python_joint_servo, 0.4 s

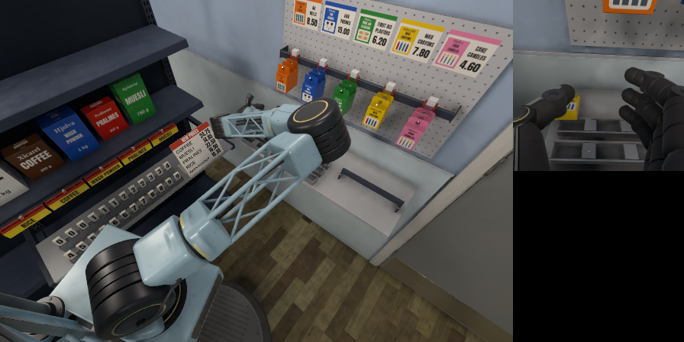R joints 38 73 64 113 23 -83 30, 888 -4 152, 88 -36 -31, -38 -92 0, 65, tips 0 -45 176, 30 43 178, 0 43 178, -30 43 178. Torso joints 544. Base. Camera 43 -285 835, 57 24 -78, 35 -94 -4
arm.servo_j([0.658, 1.280, 1.112, 1.976, 0.403, -1.448, 0.516])
arm.gripper.move(0.065)
arm.move_thumb(0.000, -0.045, 0.176)
arm.move_index(0.030, 0.043, 0.178)
arm.move_middle(0.000, 0.043, 0.178)
arm.move_ring(-0.030, 0.043, 0.178)
torso.move(0.544)
base.move(0.000, 0.000, 0.000)

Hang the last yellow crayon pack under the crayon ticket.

arm.servo_j([0.597, 1.309, 1.197, 1.790, 0.746, -1.275, 0.298])
arm.gripper.move(0.067)
arm.move_thumb(0.000, -0.046, 0.176)
arm.move_index(0.030, 0.044, 0.178)
arm.move_middle(0.000, 0.044, 0.178)
